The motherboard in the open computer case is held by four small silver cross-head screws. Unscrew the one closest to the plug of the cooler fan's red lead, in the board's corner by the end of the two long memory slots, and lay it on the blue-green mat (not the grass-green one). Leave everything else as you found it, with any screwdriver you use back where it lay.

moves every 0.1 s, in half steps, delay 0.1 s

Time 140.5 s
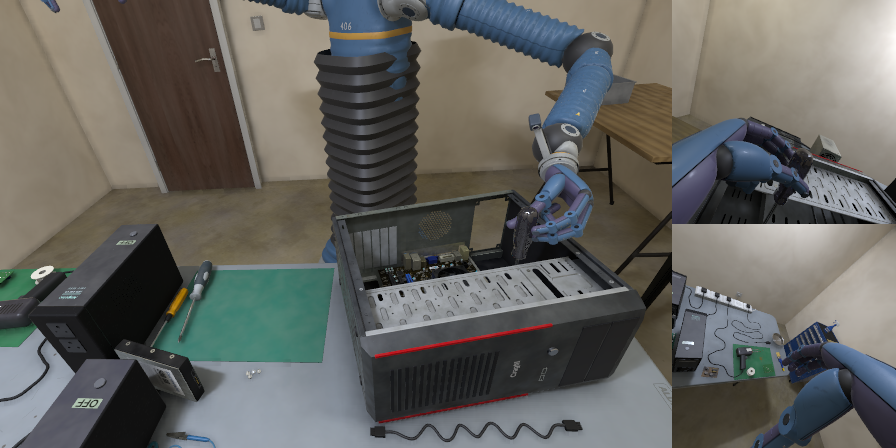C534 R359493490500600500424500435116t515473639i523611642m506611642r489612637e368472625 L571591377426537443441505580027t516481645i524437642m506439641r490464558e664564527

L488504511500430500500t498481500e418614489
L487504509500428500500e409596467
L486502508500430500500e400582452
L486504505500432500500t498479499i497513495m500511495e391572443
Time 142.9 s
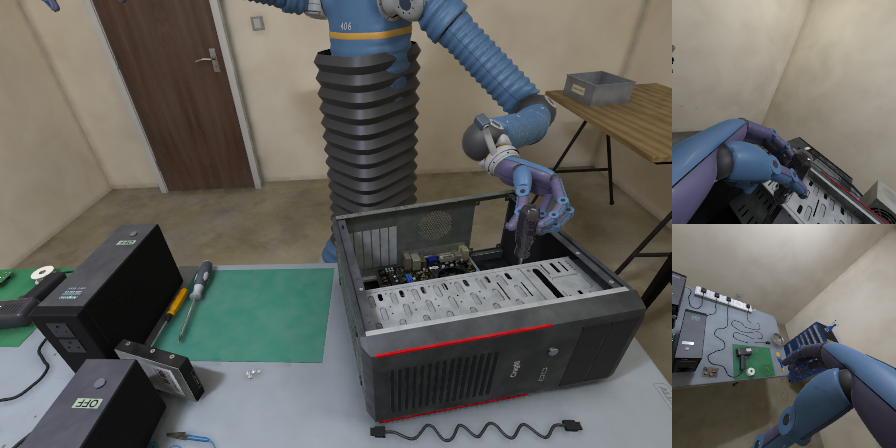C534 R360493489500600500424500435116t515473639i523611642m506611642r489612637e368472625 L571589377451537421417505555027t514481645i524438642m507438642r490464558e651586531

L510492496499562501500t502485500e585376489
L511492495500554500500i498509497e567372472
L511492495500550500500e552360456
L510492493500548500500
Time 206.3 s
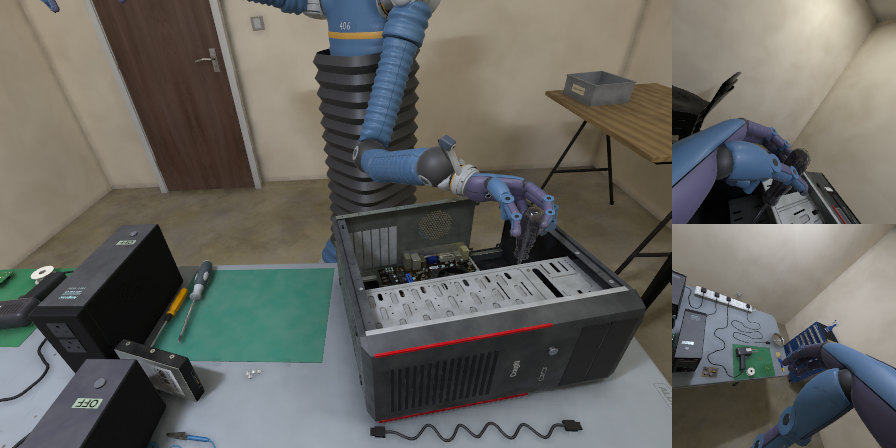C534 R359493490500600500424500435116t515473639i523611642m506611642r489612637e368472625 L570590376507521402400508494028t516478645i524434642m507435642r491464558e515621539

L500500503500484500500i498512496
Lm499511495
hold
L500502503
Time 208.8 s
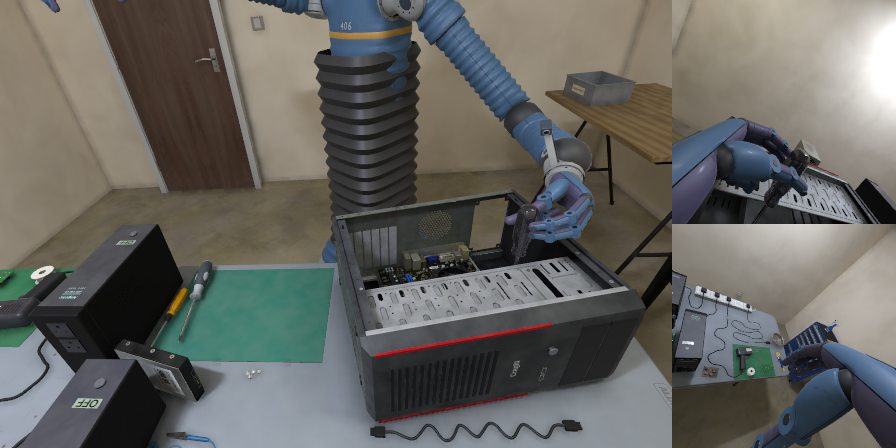C534 R360493489500600500424500435116t515473639i523611642m506611642r489612637e368472626 L570589377409522464465508593028t515478645i523434642m506435642r491464558e643597534

L502494496500536500500
L502496493500552500500
L502492493499562501500
L502490496499552501500
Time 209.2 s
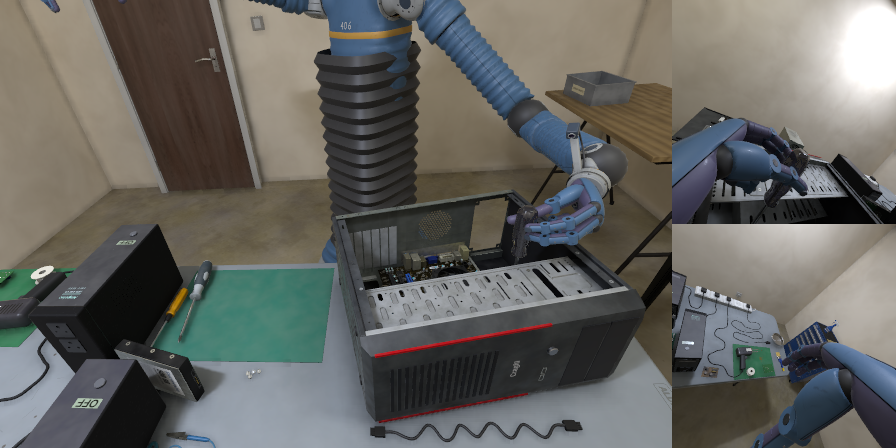C534 R359493490500600500424500435116t515473639i523611642m506611642r489612637e368472625 L570589377403522494496507600028t515478645i523434642m506435642r491464558e634596521

L503490500500534500500
L503492503500516500500
hold
hold
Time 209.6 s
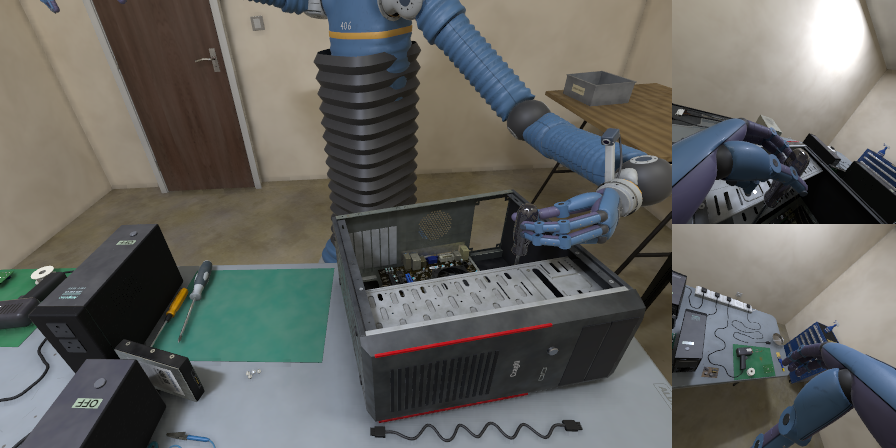C534 R360493489500600500424500435116t515473639i523611642m506611642r489612637e367472626 L570589377403521515517508598028t515478645i523434642m506435642r491464558e632593514

hold
hold
hold
hold
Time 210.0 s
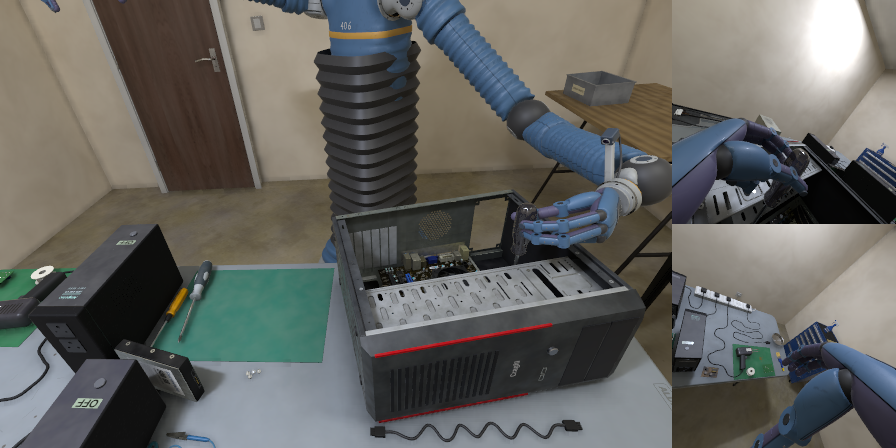C534 R359493490500600500424500435116t515473639i523611642m506611642r489612637e367472626 L570588377403521515517508598028t515478645i523434642m506435642r491464558e632593514

L500496503
hold
L500494503
hold
hold
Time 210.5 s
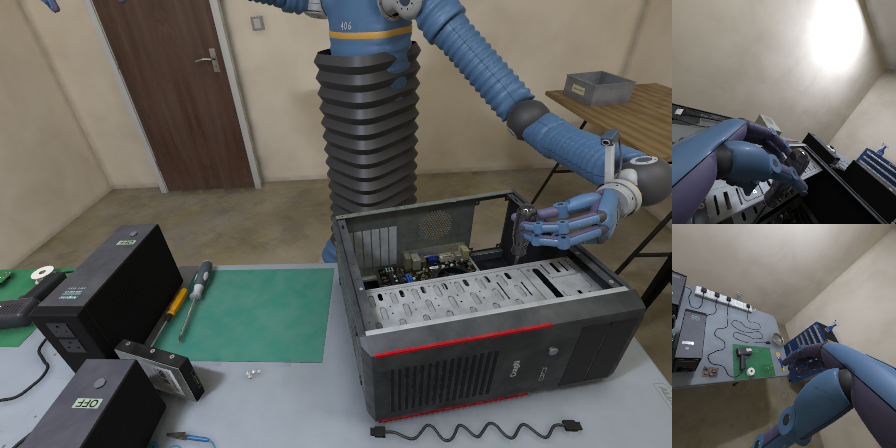C534 R360493490500600500424500435116t515473639i523611642m506611642r489612637e367472626 L570589377403521515517508598028t515478645i523434642m506435642r491464558e631593514

L500500500
L500504497t501478499i499513496m500512495
L500504500
L500502503
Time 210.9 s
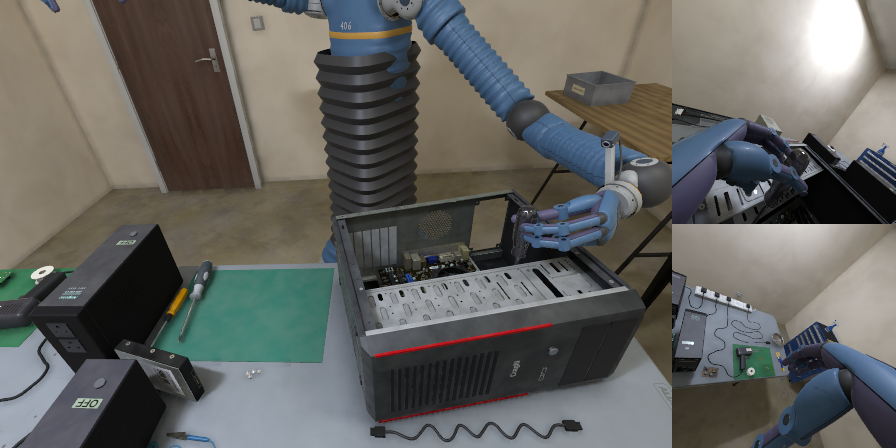C534 R360493489500600500424500435116t515473639i523611642m506611642r489612637e367472626 L570590376403521515517508598028t515478645i523434642m506435642r491464558e631593513

L500500503
L500502503e499496493
hold
L501502504
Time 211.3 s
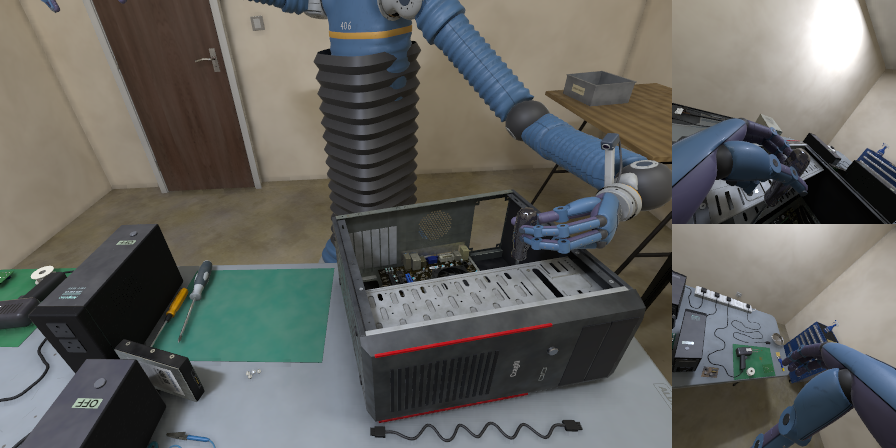C534 R359493490500600500424500435116t515473639i523611642m506611642r489612637e367472626 L570590376403521515517508598028t515478645i524434642m507435642r491464558e631593513

Lt500479499
hold
hold
L500498503
L500494503
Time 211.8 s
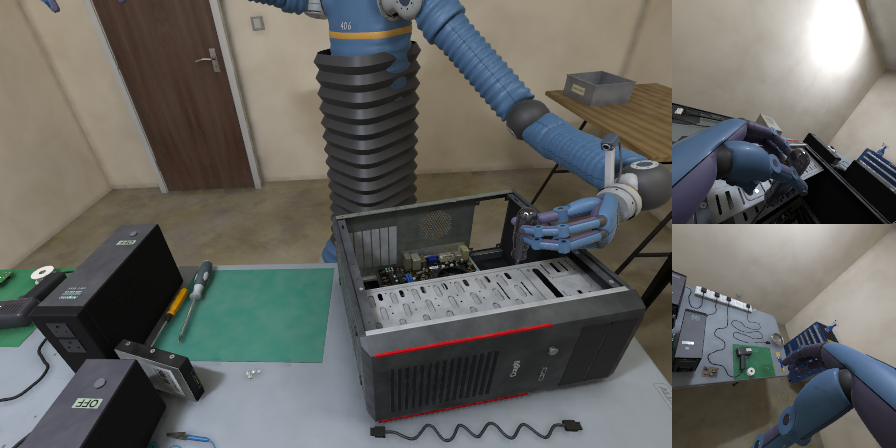C534 R360493490500600500424500435116t515473639i523611642m506611642r489612637e368472625 L570590376403521515517508598028t515478645i524434642m507435642r491464558e631593513

L501492504
L503492509
L503496509
L501498507
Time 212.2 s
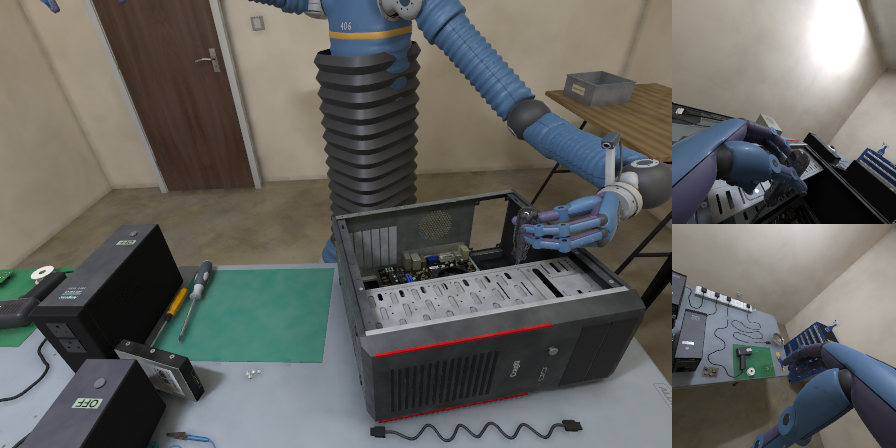C534 R360493489500600500424500435116t515473639i523611642m506611642r489612637e367472626 L570590377403521515517508598028t514478645i524434642m506435642r491464558e632593514

L500500503t502480499i498512496
L500500503
L500500503
hold
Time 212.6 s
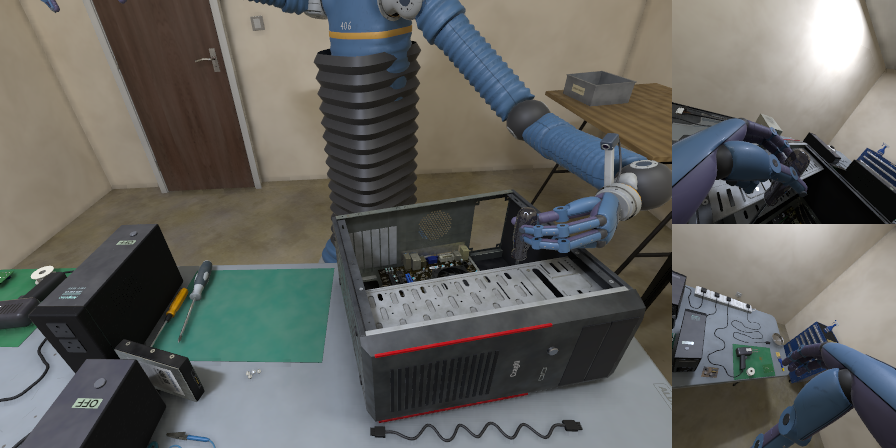C534 R359493490500600500424500435116t515473639i523611642m506611642r489612637e367472626 L570591377403521515517508598028t514478645i523434642m507435642r491464558e631593514

hold
L501494504
L500488506
L501488507
L503490509t503480499i499512496
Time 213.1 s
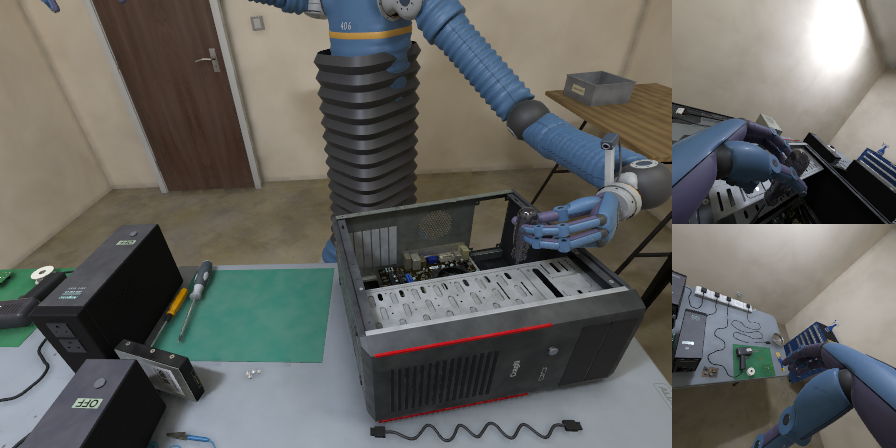C534 R360493489500600501424500435116t515473639i523611642m506611642r489612637e368472626 L570590377403521515517508598028t514478645i523434642m506435642r491464558e632593514

L501494507
L500498506
L500500503m499511495
L500500503t502481500i498511496
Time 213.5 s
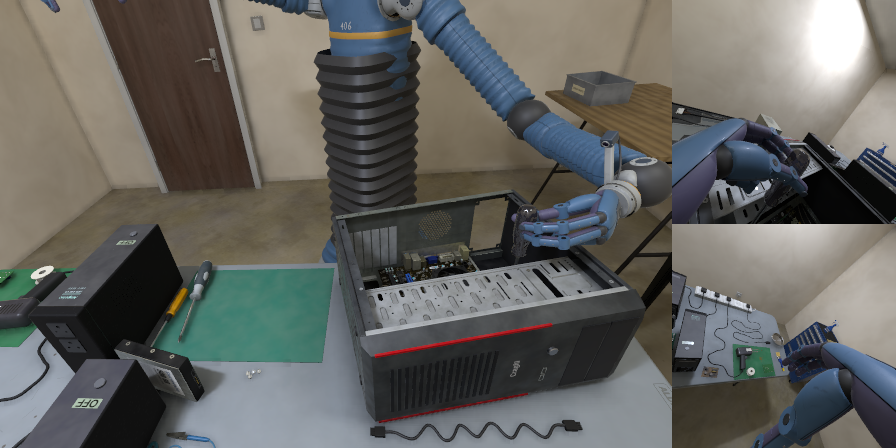C534 R359493490500600500424500435116t515473639i523611642m506611642r489612637e367472626 L571590378403521515517508598029t515479645i524434642m506435642r491464558e632593515

L500500503t502482500
L501500504
Lt502481499
Lt502479499i499512496m500511495
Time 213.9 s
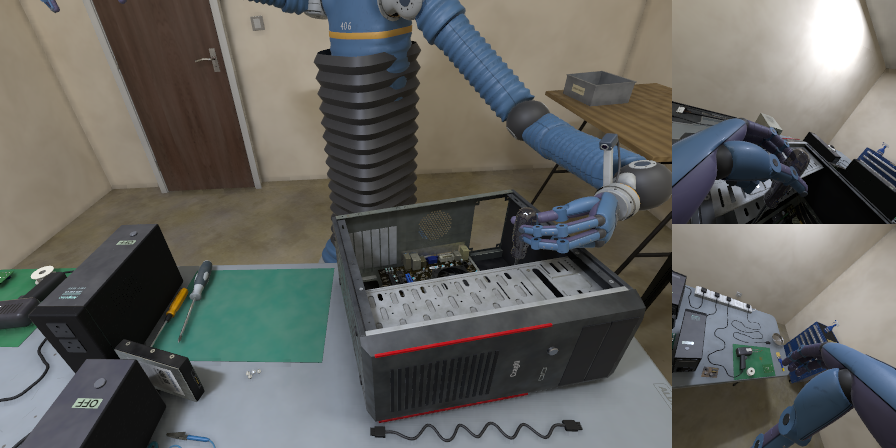C534 R360493489500600500424500435116t515473639i523611642m506611642r489612637e367472626 L571591378403521515517508598029t515479645i523434642m506435642r491464558e632594515

hold
hold
Lt501480499
hold
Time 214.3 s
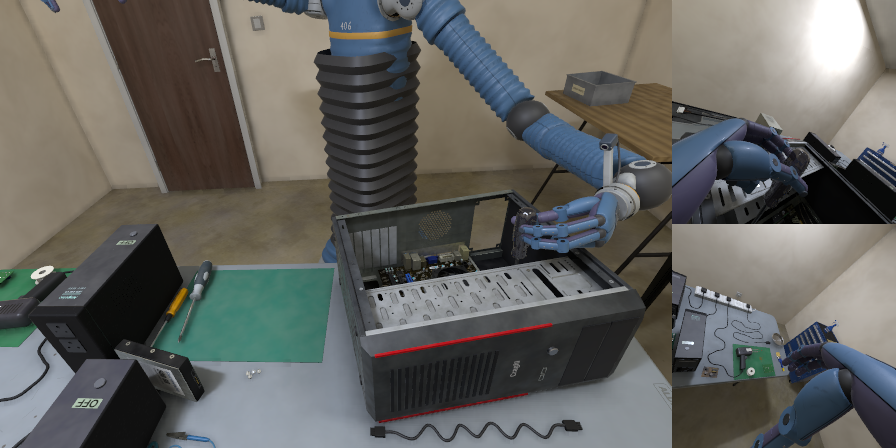C534 R359493489500600500424500435116t515473639i523611642m506611642r489612637e367472626 L571591378403521515517508598029t515479645i524434642m506435642r491464558e632594515

hold
Lt502481500i499511496
L501494504t502483500i499510497m500510496
hold
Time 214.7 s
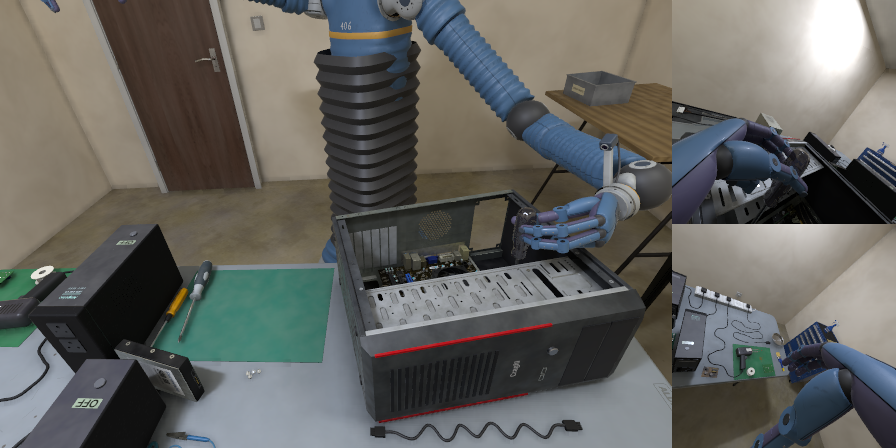C534 R360493489500600500424500435116t515473639i523611642m506611642r489612637e367472626 L571591378403521515517508598029t515479645i524434642m506435642r491464558e632594515

Lt501484500m500509496
L500494503
L500488503t501485500
L499484501
L499486499
L499492496
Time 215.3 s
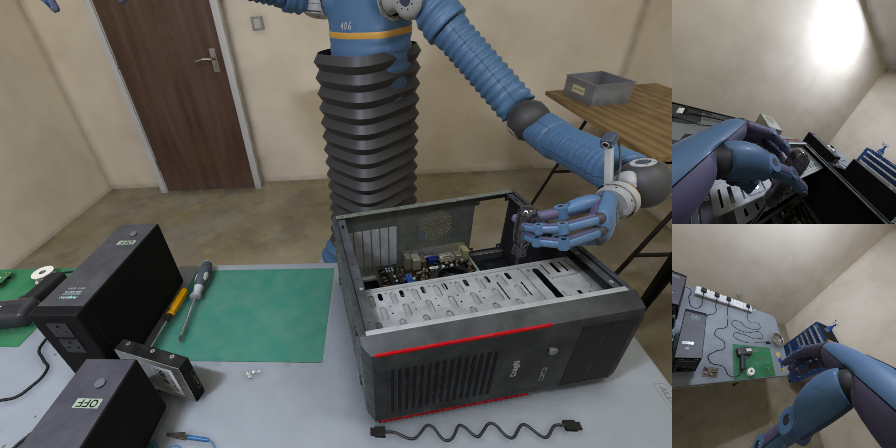C534 R360493489500600500424500435116t515473639i523611642m506611642r489612637e367472626 L571590378403521515517508598029t515479645i524434642m506435642r491464558e632593515

L500496497
L500498500
L500500503
hold
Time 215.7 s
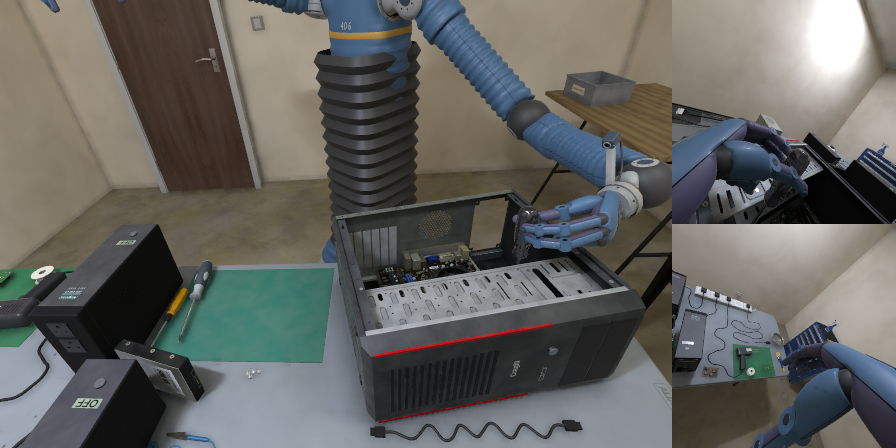C534 R360493489500600500424500435116t515473639i523611642m506611642r489612637e367472626 L571590377403521515517508598029t515479645i524434642m506435642r491464558e631593514

L501500504
hold
L500498503
hold
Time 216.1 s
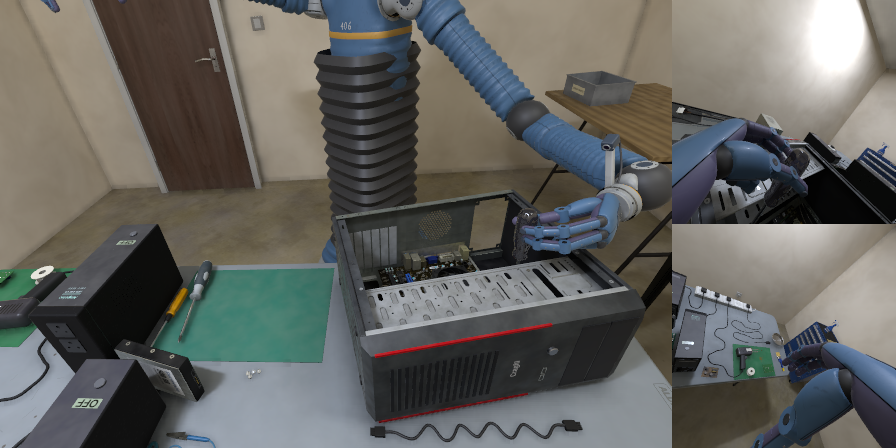C534 R360493490500600500424500435116t515473639i523611642m506611642r489612637e367472626 L571591377403521515517508598029t515479645i524434642m506435642r491464558e631593514

hold
hold
L500488503
L497484503
L496486501
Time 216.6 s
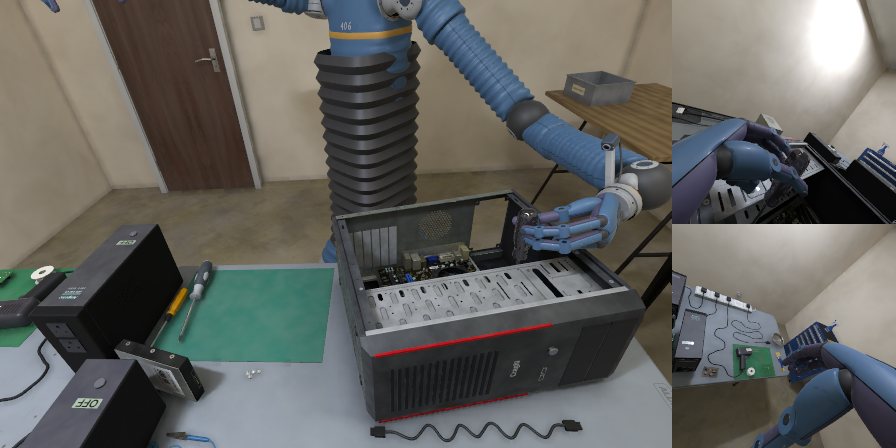C534 R360493489500600500424500435116t515473639i523611642m506611642r489612637e367472626 L570590377403521515517508598029t515479645i524434642m506435642r491464558e631593514

L496492501
L499496501
L500498503
L500500503
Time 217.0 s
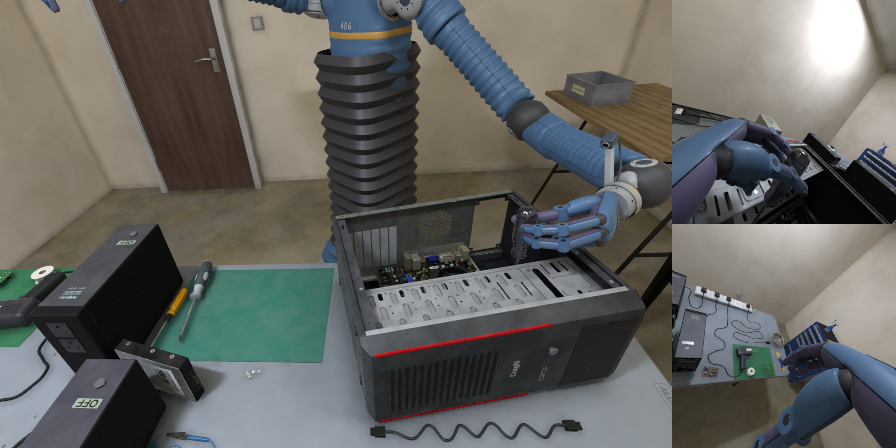C534 R359493489500600500424500435116t515473639i523611642m506611642r489612637e367472626 L570590376403521515517508598029t515479645i524434642m506435642r491464558e631593513

L500500503
L500500503
hold
L501500504
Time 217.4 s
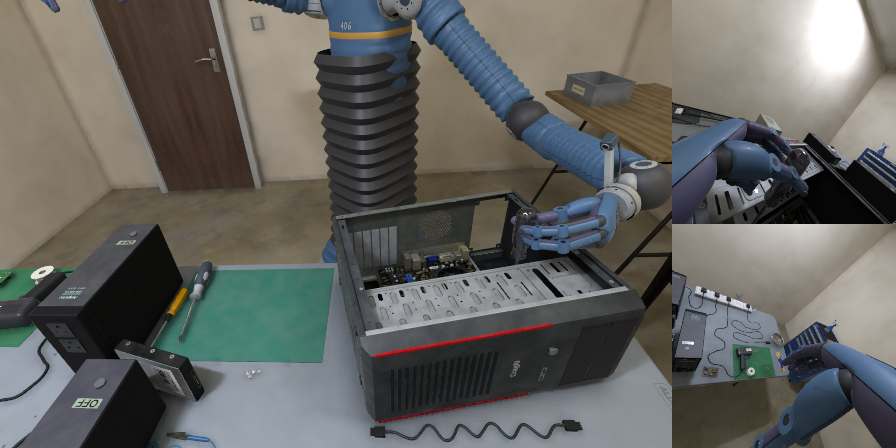C534 R359493490500600500424500435116t515473639i523611642m506611642r489612637e367472626 L570590376403521515517508598029t516479645i524434642m506435642r491464558e631593513

hold
Lt499484500
hold
L498500504
L500502506499490499500
L500504508499476499500
L500504514500458500500e525530567
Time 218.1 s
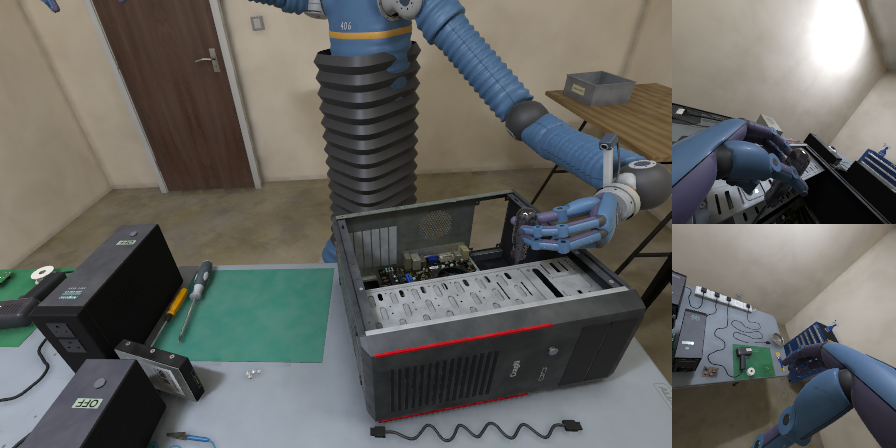C534 R360493489500600500424500435116t515473639i523611642m506611642r489612637e368472625 L570590376403521510512509599029t516479645i524434642m506435642r491464558e632595517

L499504517500446500500
L501504516500452500500
L500504511500466500500
L501504507500472500500
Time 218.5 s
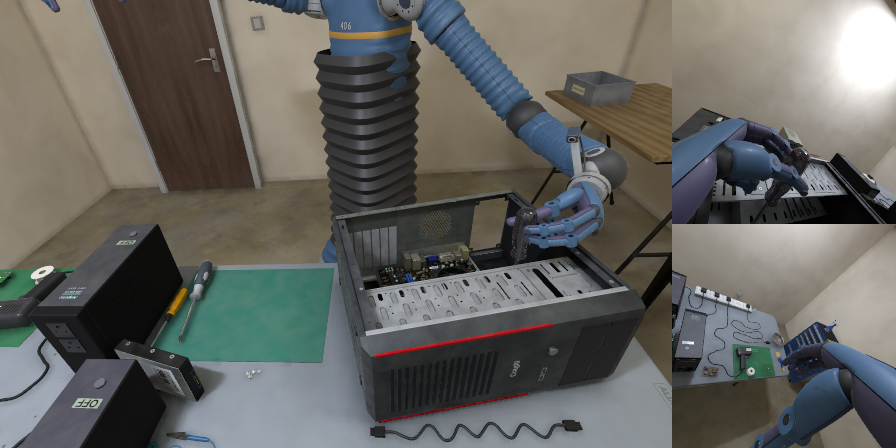C534 R359493490500600500424500435116t515473639i523611642m506611642r489612637e368472625 L570590377405522478480509598029t516479645i524434642m506435642r491464558e640597531

L498504507500474500500
L498504510500476500500e521492519
L497502511500476500500e469544526
L495502510500474500500e414592534
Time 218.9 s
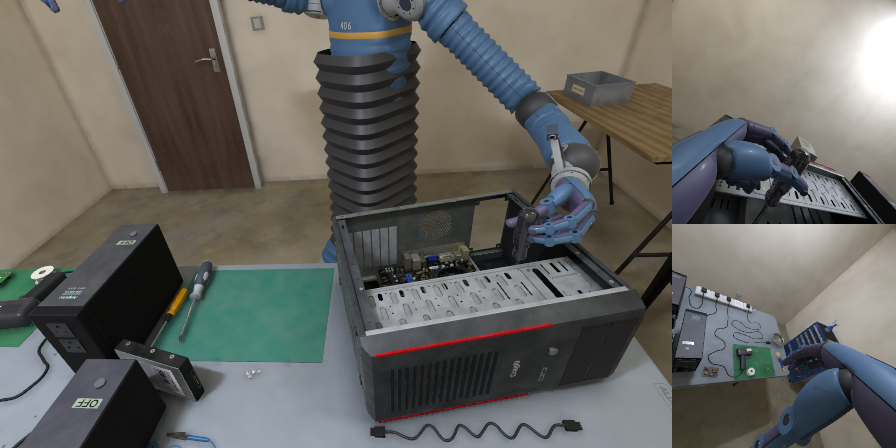C534 R360493489500600500424500435116t515473639i523611642m506611642r489612637e368472625 L570590377410522461462510592029t516479645i524434642m507435642r491464558e643598536

L494502508501472501500e380608533
L496504507501472501500e375596527
L497504506500472500500e380578522
L497502506500472500500
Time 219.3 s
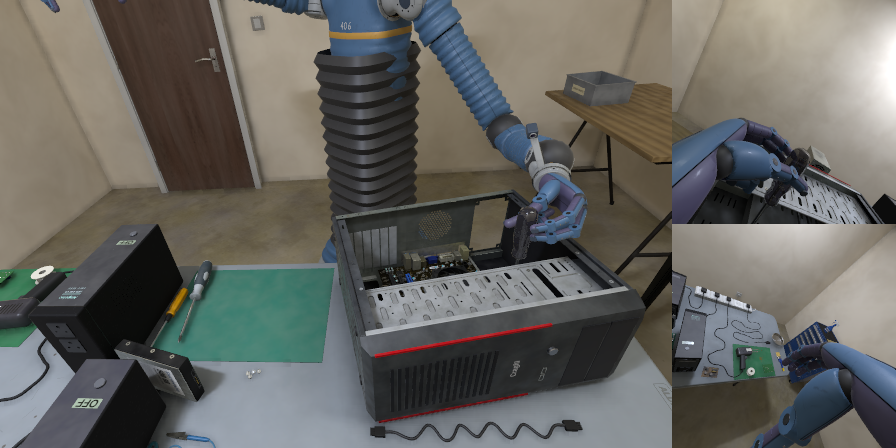C534 R359493489500600500424500435116t515473639i523611642m506611642r489612637e368472625 L570590377420521445445509583029t516479645i524434642m507435642r491464558e619617542

L497502506500472500500
L497504506501480501500
L498504504501490501500
hold
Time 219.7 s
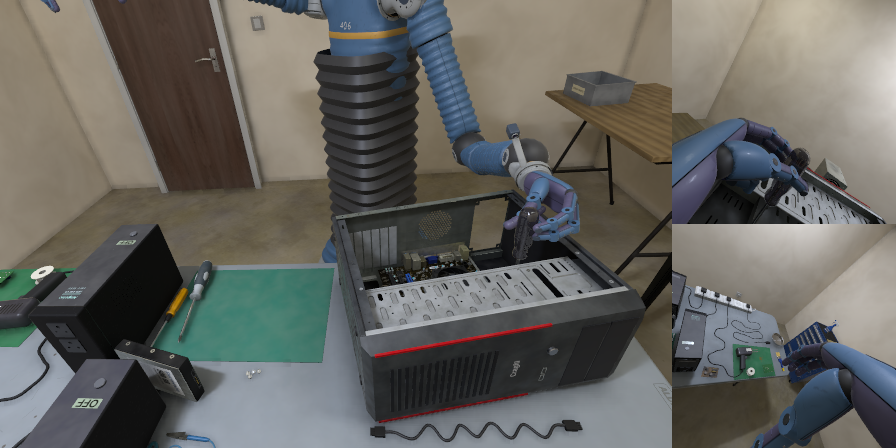C534 R359493490500600500424500435116t515473639i523611642m506611642r489612637e368472625 L570590377429521432433509573029t516479645i524434642m506435642r491464558e599626544

hold
L500502503500488500500
L496502504500476500500e382530503
L490502507501462499500e334532505
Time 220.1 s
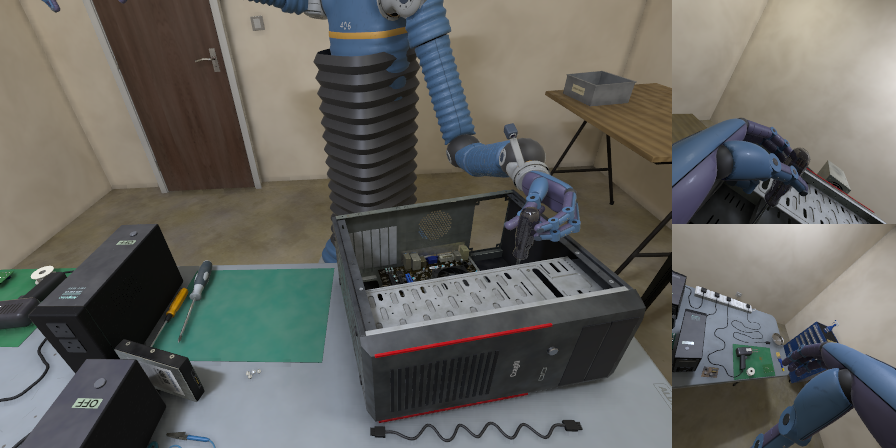C534 R360493490500600500424500435116t515473639i523611642m506611642r489612637e368472625 L570590377433520428428509569029t516479645i524434642m506435642r491464558e587629545

L490502507501450499500t498485500m500510496e302522502
R498496504 L490504507501446501500e289506498
L490504504501446501500e294488491
L493502504500446500500t498483499i498511496m499511495e302470485
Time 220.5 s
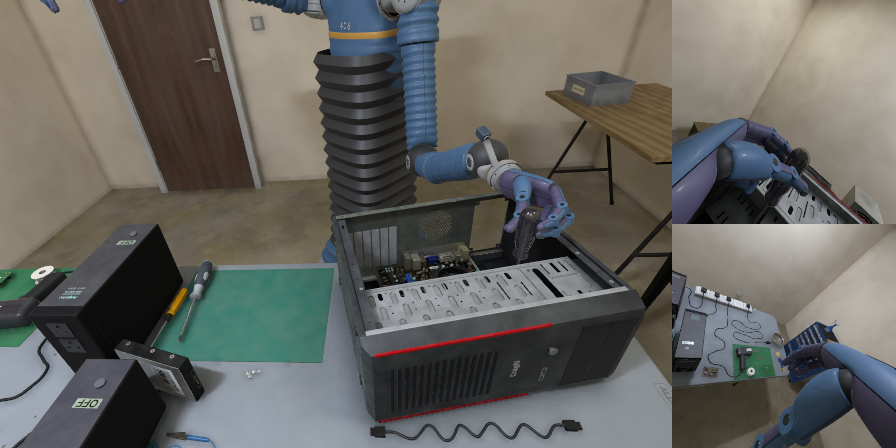C534 R359493490500600500424500435116t515473639i523611642m506611642r489612637e368472625 L570590377461521410409509541029t516479645i524434642m507435642r491464558e548631544

R506496503 L491504503500448500500e318456482
L491504503501450501500t498482500i498512496e342448478
L489504502503452500500t498483500e383452475
L490504501501458499500e434468480
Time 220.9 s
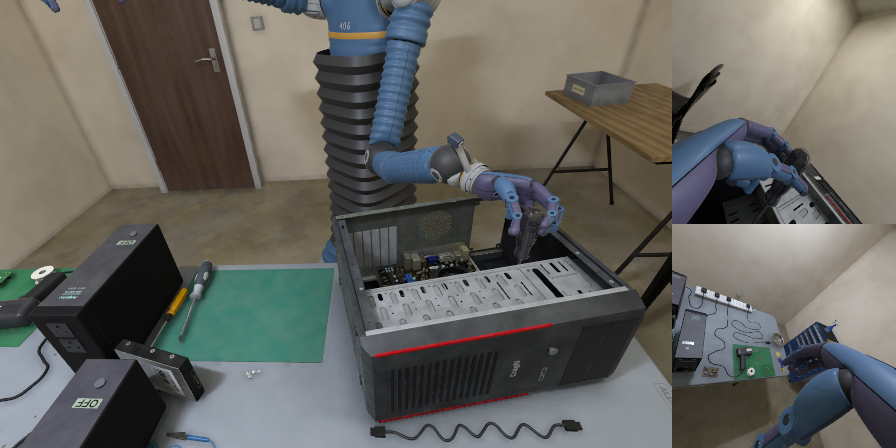C534 R360493490500600500424500435116t515473639i523611642m506611642r489612637e368472625 L570590376496521402401509506029t516478645i524434642m507435641r491464558e518623540

L493504501500468500500t498482499e475484482
Lt498480499i498513496m499512495
L503502503
hold
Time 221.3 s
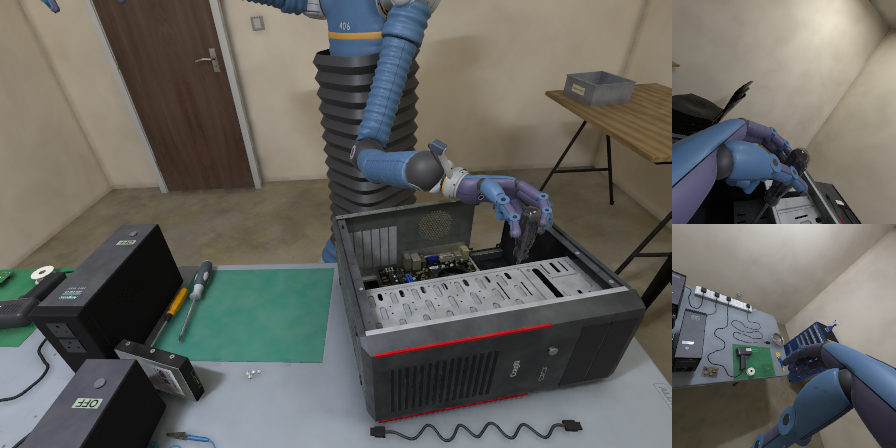C534 R359493490500600500424500435116t515473639i523611642m506611642r489612637e368472625 L570590376513521403401509488029t515478645i524434642m506435641r491464558e515621538

hold
L499496501
R500498503 L500490503
L503488503500510500500t500481500
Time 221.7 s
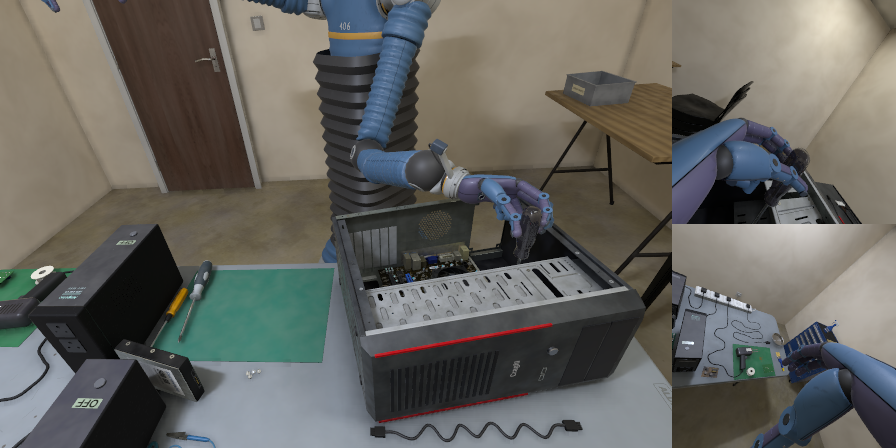C534 R360493490500600500424500435116t515473639i523611642m506611642r489612637e368472625 L570590376513521403401509488029t514478645i524434642m506435641r491464558e514620538

L506486503500524500500
L510488505500538500500e584536520
L511490506500548500500t503478499m500513495e642552526
L514492506500554500500t503474498i498514495m500514494e693552524
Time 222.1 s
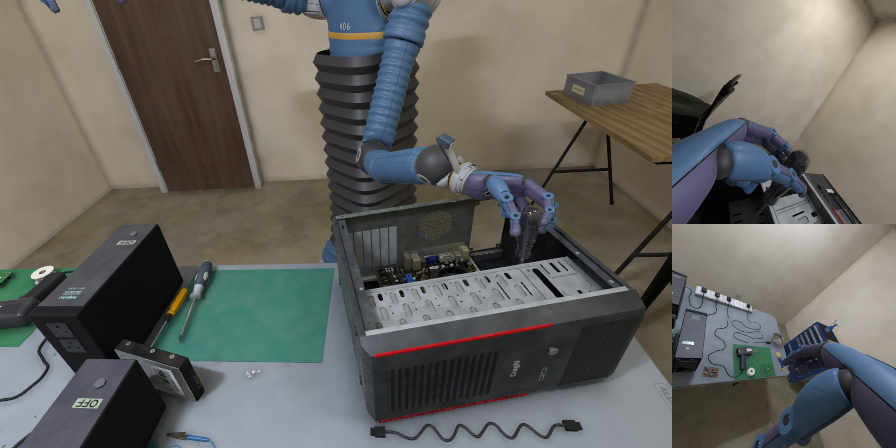C534 R360493489500600500424500435116t515473639i523611642m506611642r489612637e368472625 L570589376494522403401509508028t513479645i524435642m506435641r491464558e531627542

L511494503500556500500t503473498e710536519
L508496500500556500500t503474499e705514513
L507496502500558500500t503475499e699494505
L507494502500558500500t503477499e702476499
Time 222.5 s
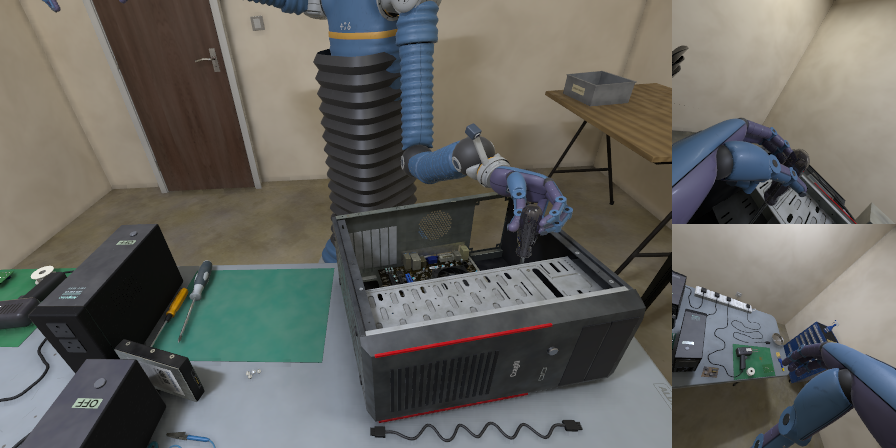C534 R360493490500600500424500435116t515473639i523611642m506611642r489612637e368472625 L570589376457522413412509546028t514478646i524435642m507435641r491464558e573631545

L508494500500556500500t503475498e708456491
L510492499500552500500e696438483
L509494497500546500500e678426479
L507494499500542500500e666410473
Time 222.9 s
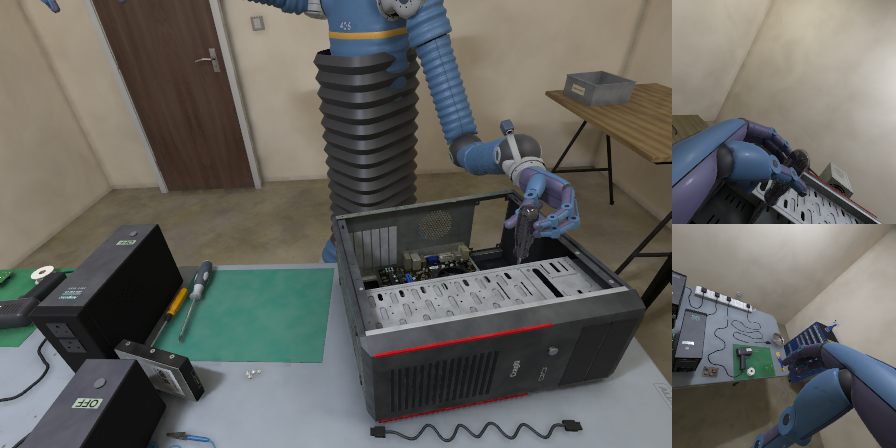C534 R360493490500600500424500435116t515473639i523611642m506611642r489612637e368472625 L570588377427522435435509576028t514478646i524435642m507435641r491464558e612620542

L506496497500540500500e659394468
R498496504 L506494497500534500500e638390463
L504494499500530500500e609398461
L504496499500526500500t504475498e572422463
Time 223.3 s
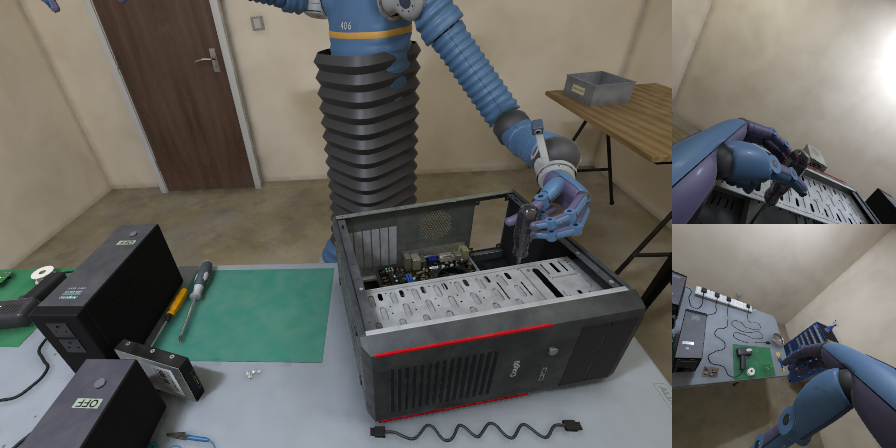C534 R360493489500600500424500435116t515473639i523611642m506611642r489612637e368472625 L570589377412522457458509590028t514478645i524435642m507435641r491464558e641600536

L504496499500526500500
L504494499500526500500
L503492494500538500500t503476499i498514495m499513494
L500492492500556500500t503478499i498513495
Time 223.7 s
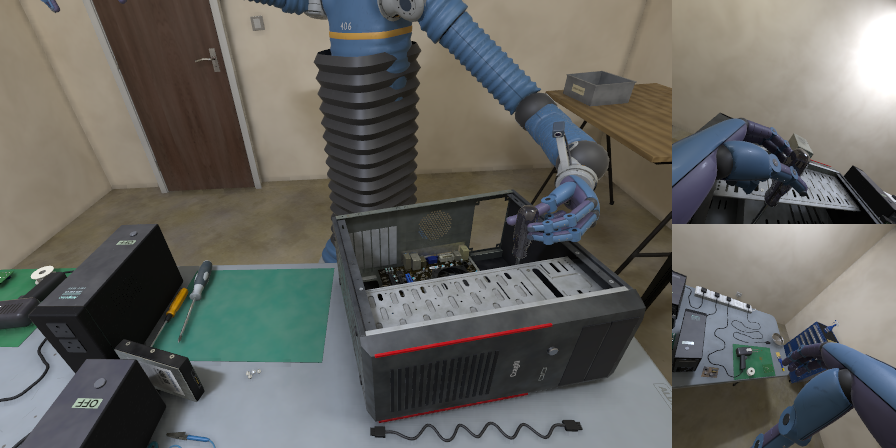C534 R360493490500600500424500435116t515473639i523611642m506611642r489612637e368472625 L570589377406522475477508597028t515478645i524435642m507435641r491464558e641596529

L500490492499560501500t503479500i498513496m500512495
L502490496499548501500m500512495
L503490500500530500500t501480499
L501492504500514500500t501477498i498514495m499513494
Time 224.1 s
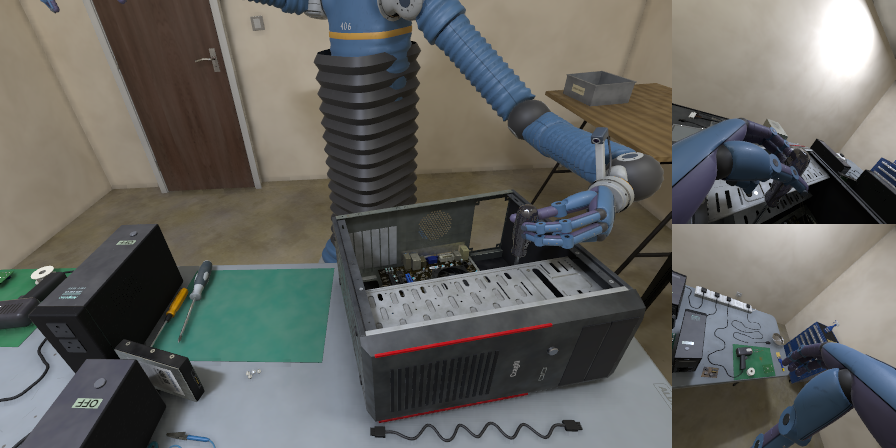C534 R360493489500600501424500435116t515473639i523611642m506611642r489612637e368472626 L570589376403521512514508599028t516478646i524434642m507435641r491464558e633592515

Lt501473498i498516495m499514494
R500496506
L500496503t502475499i498515495
L501496501t502477499
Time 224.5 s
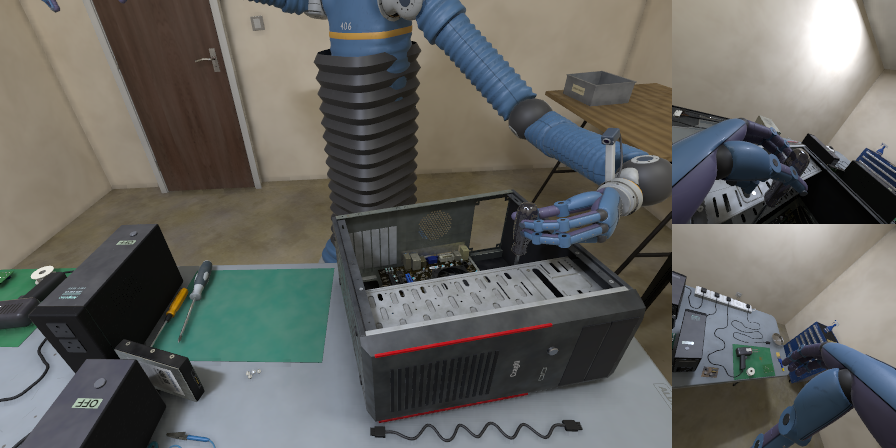C534 R360493490500600500424500435116t515473639i523611642m506611642r489612637e367472626 L570588377403521515517509598028t515478646i524434642m506435641r491464558e633592514

Lt502478499i498514495m500513495
R501496504 L501496501
R500496506 L501496501t502476498i498515495m500513494
hold
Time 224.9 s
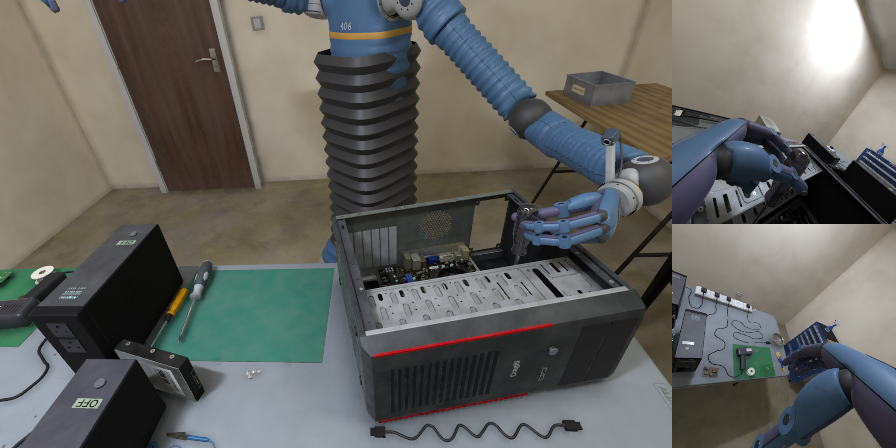C534 R360493489500600500424500435116t515473639i523611642m506611642r489612637e368472626 L570588377403521515517508598028t515478646i523434642m506435641r491464558e632592514

hold
hold
L500500503t502478499i498514495m500513495
L500506503t502479499m500512495
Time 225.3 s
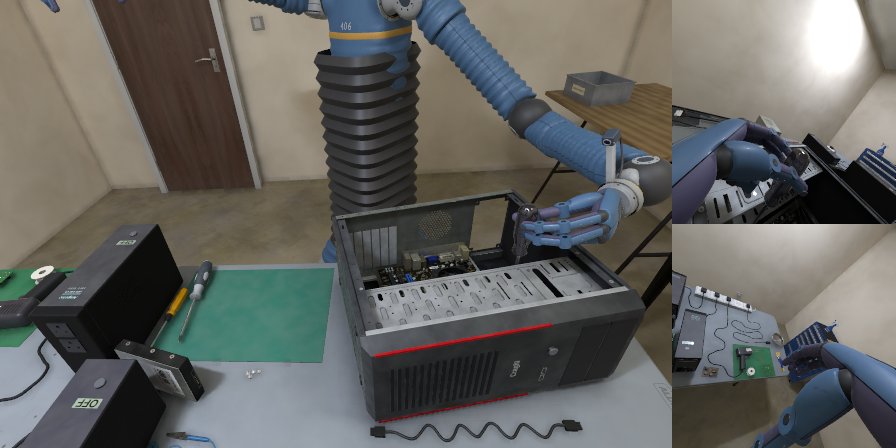C534 R359493489500600500424500435116t515473639i523611642m506611642r489612637e367472626 L570589377403521515517508598028t515478645i523434642m506435641r491464558e632592514

L500506503i499513495
L501502504t502480499
L501500504
L500502503t501480499i498512496m499511495
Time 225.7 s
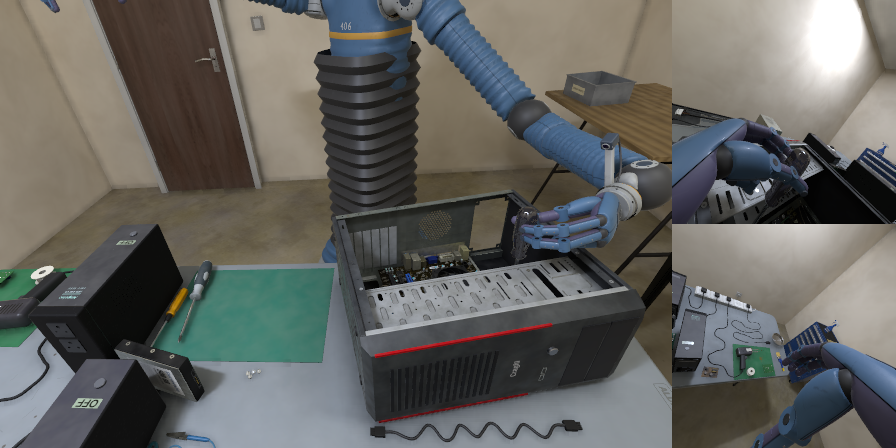C534 R359493490500600500424500435116t515473639i523611642m506611642r489612637e367472626 L570590377403521515517508598029t516479645i524434642m507435641r491464558e632593514

hold
Lt500481500
Lt500482500
Li498512496m500510496
L501502504501498499500m500511495
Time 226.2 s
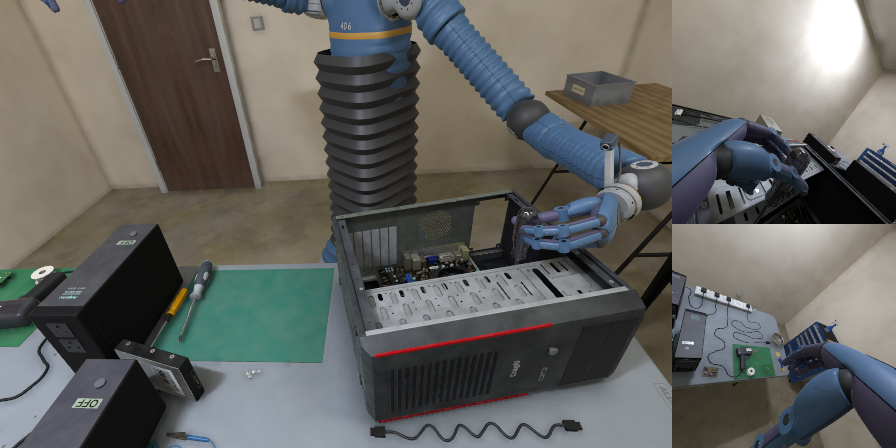C534 R359493490500600500424500435116t515473639i523611642m506611642r489612637e368472625 L570590376403521515517509598029t516479645i524434642m506435641r491464558e631593513

L500502506500490497500t499480499i498513496
L498504510499478499500e513516537
L498504513500458500500
L500504514501446499500
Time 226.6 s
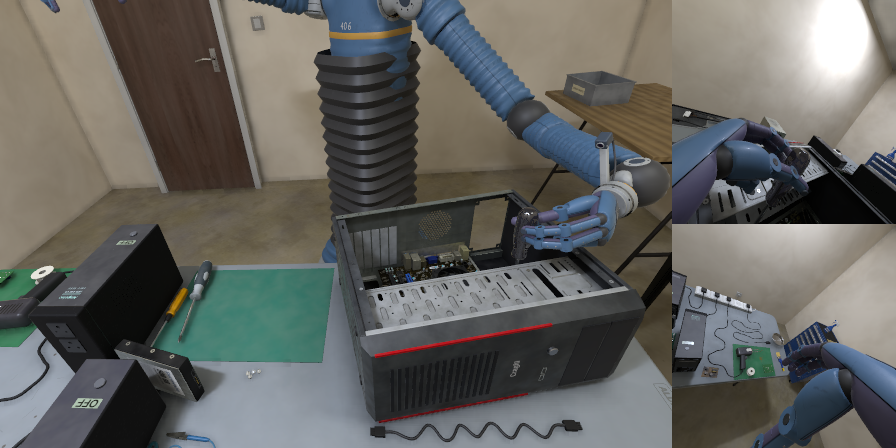C534 R359493489500600500424500435116t515473639i523611642m506611642r489612637e368472626 L570590376403522504506509599029t516478645i524434642m507435641r491464558e635595522

L500504514500454500500
L500504511500468500500t499482500i498512496
L498504507500476500500
L497504506500478500500
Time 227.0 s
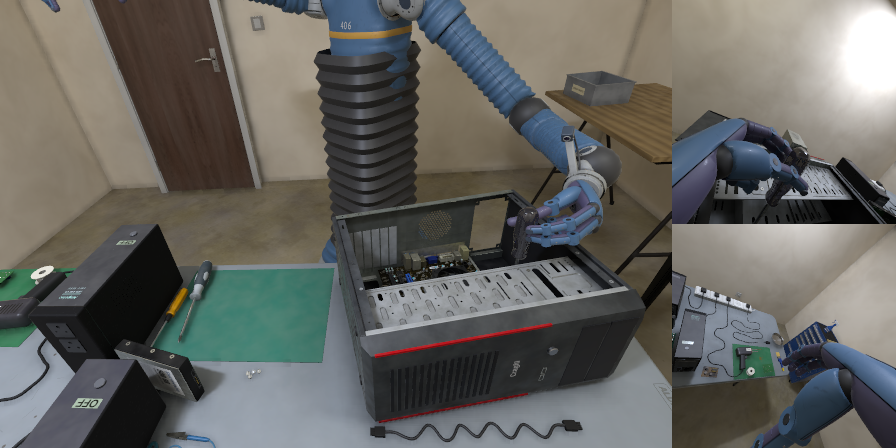C534 R359493490500600500424500435116t515473639i523611642m506611642r489612637e368472625 L570590377406522475476509597028t516478645i524434642m507435641r491464558e643595532

L497504506500478500500t498481499i498513496e538470511
L497504508500478500500t498477498i498515495m499513494e515494513
L494502511500478500500t498476498e457556527
L495502510500476500500e404604535
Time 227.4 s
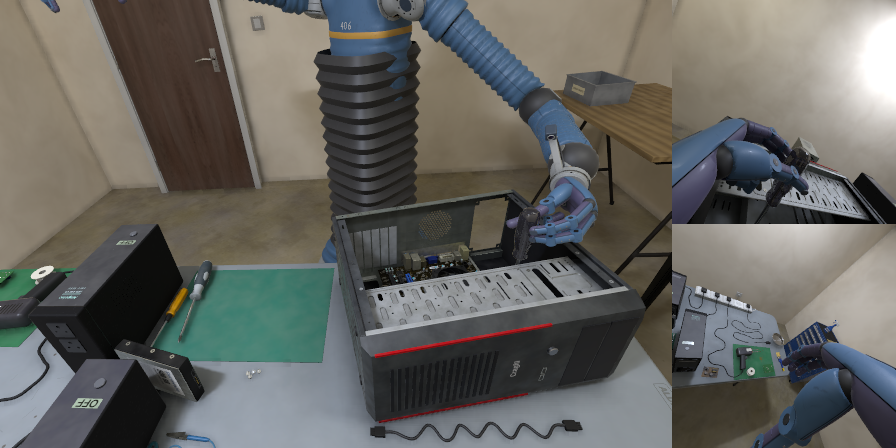C534 R360493490500600500424500435116t515473639i523611642m506611642r489612637e368472625 L570590377411522460461510592028t517478645i524434642m507435641r491464558e645596536

L496502507500474500500t498478499i498514495m499513495e384608532
L496504504500472500500t498479499m499512495e382594526
L494504505500472500500t498480499i498513496e382580520
L496502507501472501500
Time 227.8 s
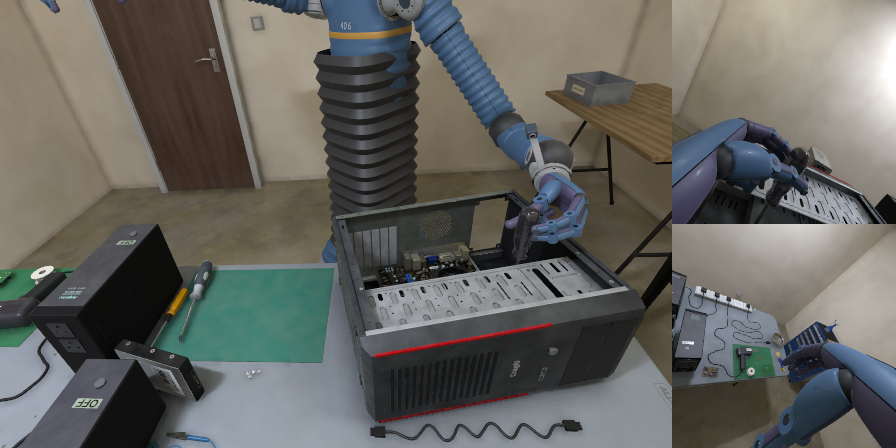C534 R359493489500600500424500435116t515473639i523611642m506611642r489612637e368472625 L570590376420522444445511583028t516478645i524434642m507435641r491464558e621616542

L497502506501472501500t497481499
L496504504500480500500
L497504503
hold
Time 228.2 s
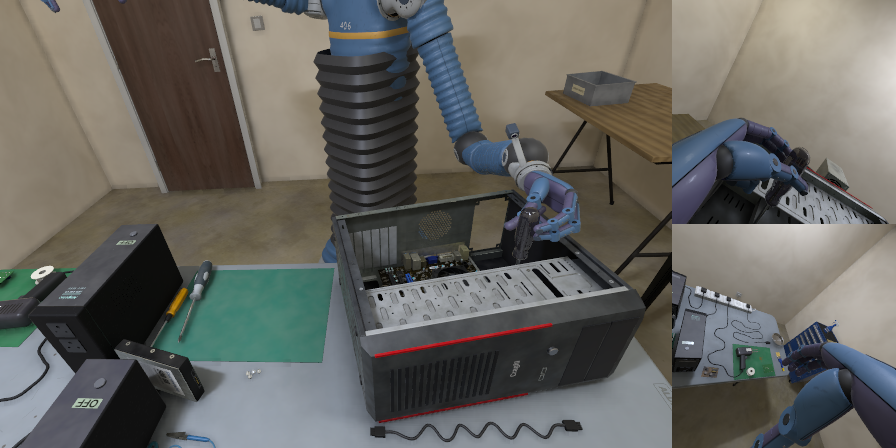C534 R359493490500600500424500435116t515473639i523611642m506611642r489612637e368472625 L570590377430522432432510573028t516478645i524434642m507435641r491464558e601625544

L503504503t498482500m499511496
R503496503
L498504504501490499500t497482499
L494502505501478499500t497478498i498514495m499513494
